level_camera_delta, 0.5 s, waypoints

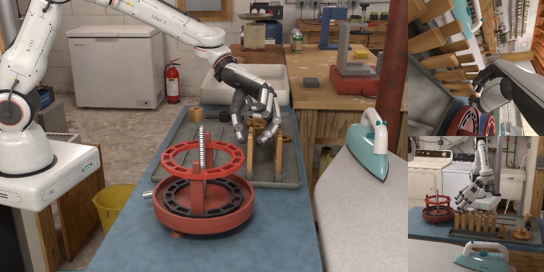R 115 410 989, -12 79 -60, 98 0 -20, 24, tips 22 44 177, 33 89 178, 9 89 178, -14 57 94, -30 56 84. Base. Camera 538, -1 38 93, 100 2 0

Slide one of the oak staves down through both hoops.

R500499501500500500487t500507500i500491500m500492500r500500500l500500500 B500500500
